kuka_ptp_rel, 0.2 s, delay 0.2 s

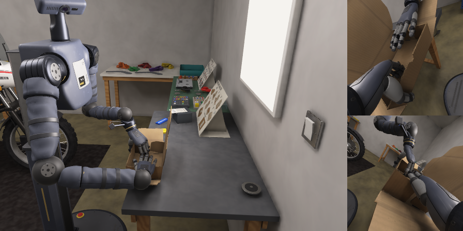R joints 9 32 -29 82 102 -69 -91, 388 -121 807, -7 47 -88, 2 88 47, 30, tips 56 104 74, 27 144 97, 4 154 102, -18 145 98, -40 122 87. L joints -10 14 -34 119 5 -70 2, 336 42 820, -6 5 -100, -81 59 8, 66, tips 15 -9 124, 21 -93 125, 4 -87 125, -12 -82 122, -27 -84 109. Torso joints 797. Base. Camera 541 -1059 1487, -2 93 -37, 100 2 2

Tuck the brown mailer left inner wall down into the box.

R: PTP_REL {A1 0.07, A2 -0.07, A3 -0.08, A4 -0.01, A5 -0.11, A6 0.06, A7 0.11}
R: GRIP(29.9)
R: SET_little({little_x -0.6, little_y 2.0, little_z -3.0})
L: PTP_REL {A1 1.64, A2 1.74, A3 2.26, A4 6.89, A5 4.09, A6 -6.20, A7 -1.09}
L: GRIP(69.4)
L: SET_little({little_x 0.0, little_y -1.0, little_z 0.0})
